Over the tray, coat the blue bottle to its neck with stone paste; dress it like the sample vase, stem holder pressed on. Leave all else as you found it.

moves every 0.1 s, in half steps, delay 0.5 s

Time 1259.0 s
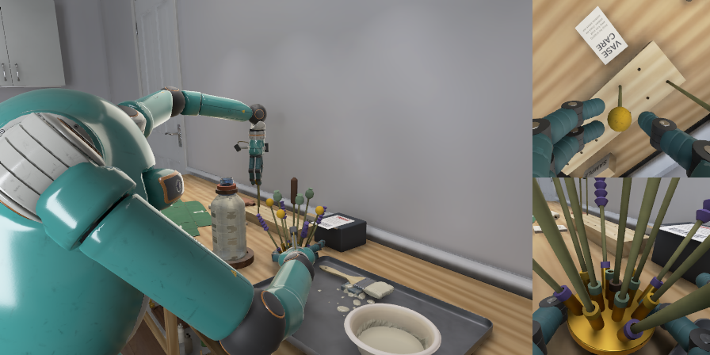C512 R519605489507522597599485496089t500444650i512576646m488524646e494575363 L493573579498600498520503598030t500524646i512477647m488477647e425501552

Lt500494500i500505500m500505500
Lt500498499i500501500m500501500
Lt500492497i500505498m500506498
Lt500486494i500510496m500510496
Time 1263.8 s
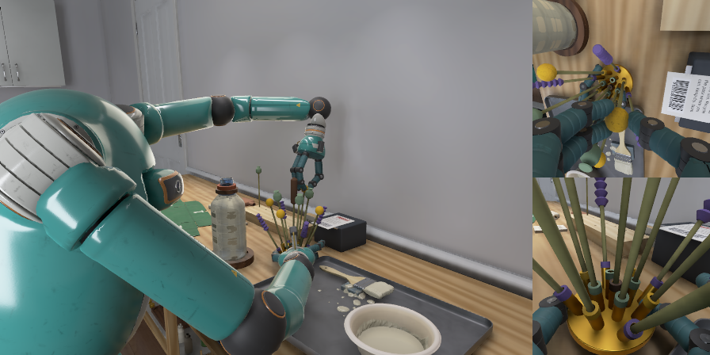C512 R519605489507522597599485496089t500444650i512576646m488524646e494575363 L529564511479593470580534550011t500513645i512485646m488485646e466508535

L497526495
L495528495
L495528495
L495524495
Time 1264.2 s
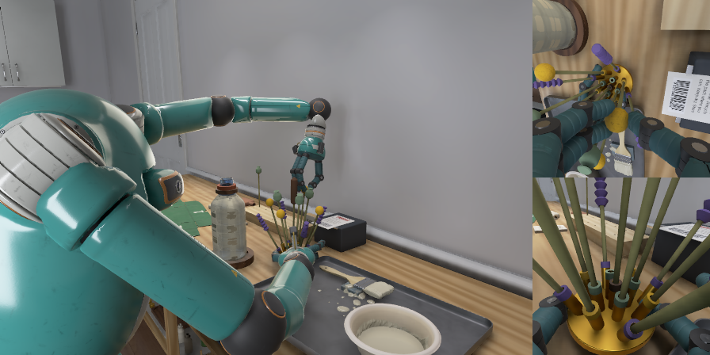C512 R519605489507522597599485496089t500444650i512576646m488524646e494575363 L529565511479593470580534549010t500513645i512486646m488485646e466508535

L497520495
L499514498
L499510498
hold
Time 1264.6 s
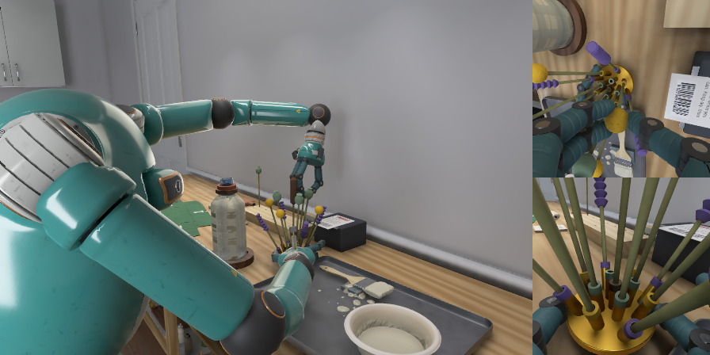C512 R519605489507522597599485496089t500444650i512576646m488524646e494575363 L528569510479593469580535549010t500512644i512486646m488485646e466510535

hold
L500500500
hold
hold
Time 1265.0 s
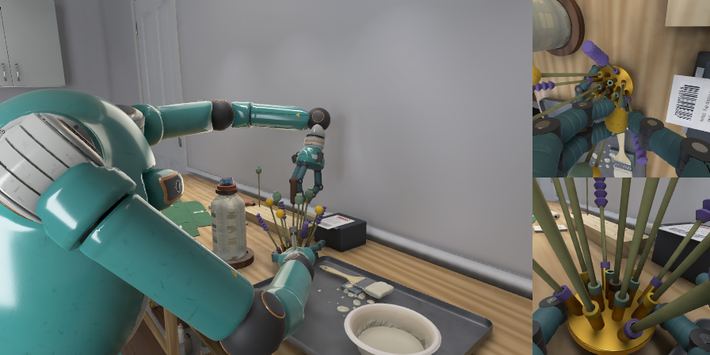C512 R519605489507522597599485496089t500444650i512576646m488524646e494576363 L528572509479593469580535549010t500512644i512486646m488485646e466511535

hold
Lt500479490i500517493m500520491
Lt500491496i500508497m500509497
Lt500501500i500499500m500499500
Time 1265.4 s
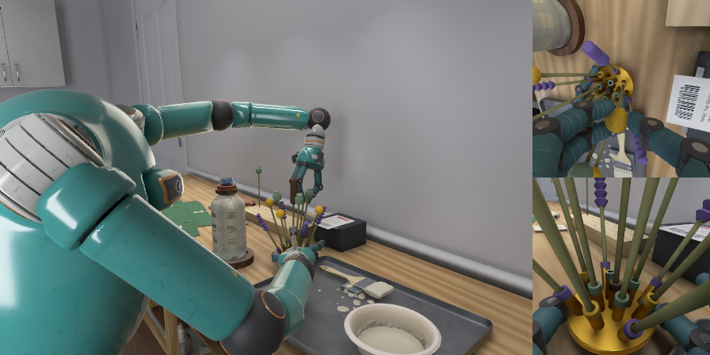C512 R519605489507522597599485496089t500444650i512576646m488524646e494576363 L528572509479593469580535549010t500513644i512486646m488485646e466511535

Lt500502500i500498500m500498500
Lt500502500i500497500m500497500
Lt500503500i500496500m500497500
Lt500508500i500493500m500494500
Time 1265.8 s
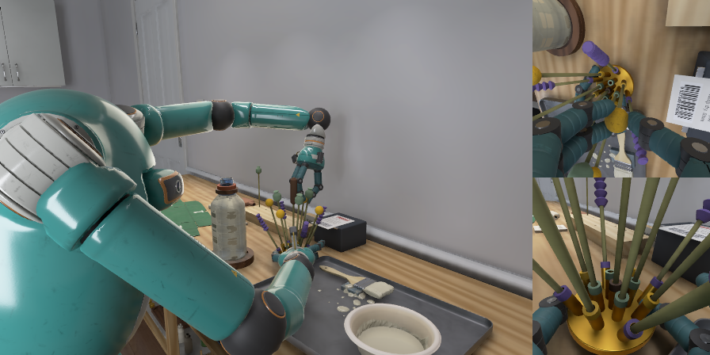C512 R519605489507522597599485496089t500444650i512576646m488524646e494575363 L528572509479593469580535549010t500513645i512486646m488485646e466511535

hold
Lm500497500
hold
L501500502
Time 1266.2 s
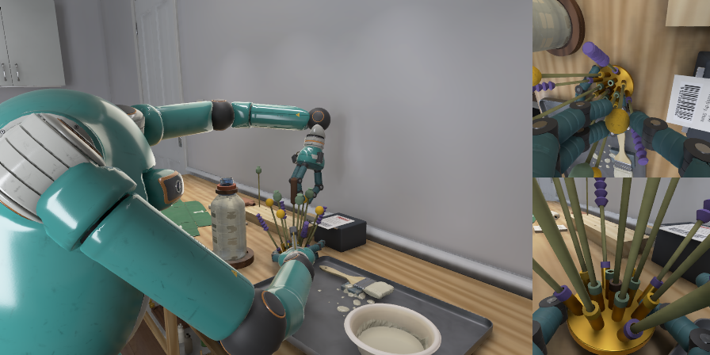C512 R519605489507522597599485496089t500444650i512576646m488524646e494575363 L528572509479593469580535549017t500516645i512483646m488482646e466511535

L504484509
L506464518500502500500
L496460544501510496500
L477470573504522493500
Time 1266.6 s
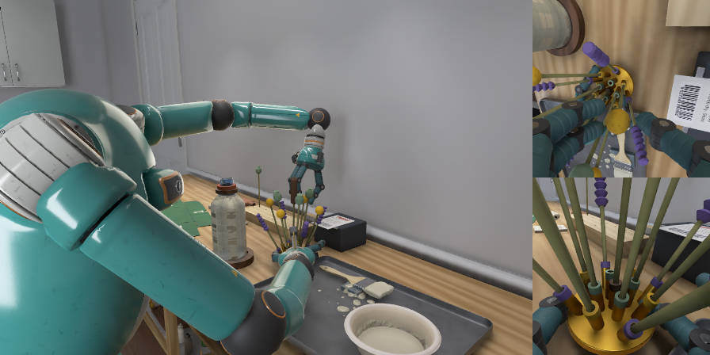C512 R519605489507522597599485496089t500444650i512576646m488524646e494575363 L528572509479593469580535549029t500523645i512477646m488477646e466511535

L464482592504530491500
L461488596506534491500
L461490598506534491500
L459490597506534491500
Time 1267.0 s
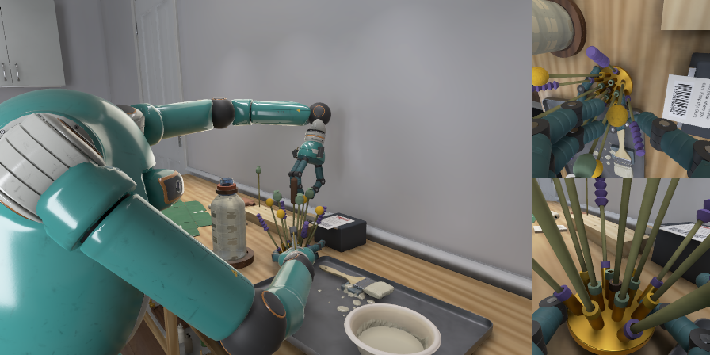C512 R519605489507522597599485496089t500444650i512576646m488524646e494575363 L529567512479593469581535548030t500524645i512477646m488477646e466510535

L459490597506534491500
L459490597507534489500
L459490595507532489500
L459488597506532491500
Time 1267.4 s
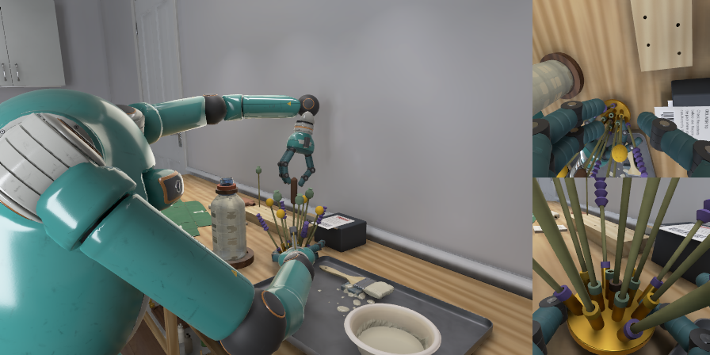C512 R519605489507522597599485496089t500444650i512576646m488524646e494575363 L521563532479595477591527530030t500524645i512477646m488477646e459507540

L461488596506534491500
L461490598507534489500
L461490598507534489500
L459488597506534491500
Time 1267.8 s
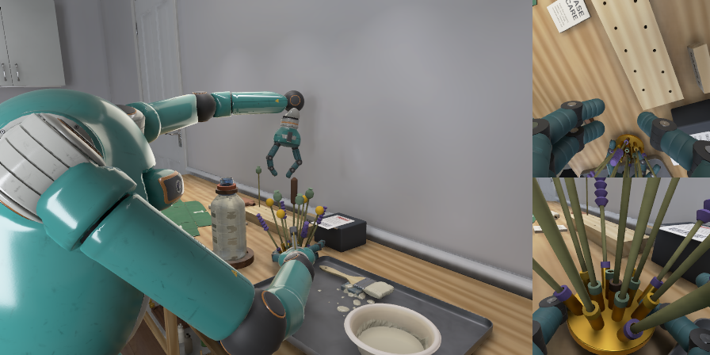C512 R519605489507522597599485496089t500444650i512576646m488524646e494575363 L512561553482597486598519507030t500524645i512477646m488477646e451505545

L462490594506534491500
L463492590506532491500
L469498573506526493500
L480504549505518495500
